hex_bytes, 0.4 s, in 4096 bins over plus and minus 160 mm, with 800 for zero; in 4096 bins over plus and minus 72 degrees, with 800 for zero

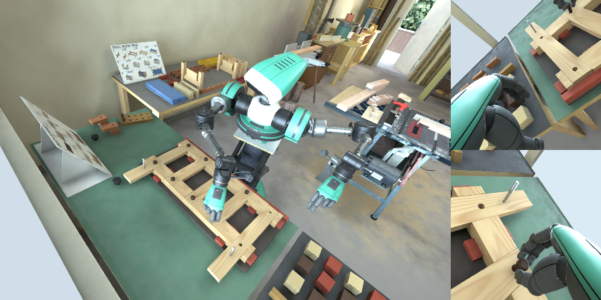R 88 767 485, 1 100 1, -21 1 -98, 13, tips 16 34 124, 24 62 125, 6 61 124, -10 43 56, -22 42 51. L 488 681 530, 0 100 -2, 71 1 70, 67, tips 15 -6 124, 24 -88 125, 6 -88 125, -10 -40 66, -22 -39 60. Base. Camera 849, 11 65 75, 99 -16 0

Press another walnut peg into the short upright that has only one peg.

801803820800800800FFF80787B7C57F17B27EC8017C27E78027FD80F8087F380C8008008008008008004CF800800800800800800800800800800800800800800800800800800
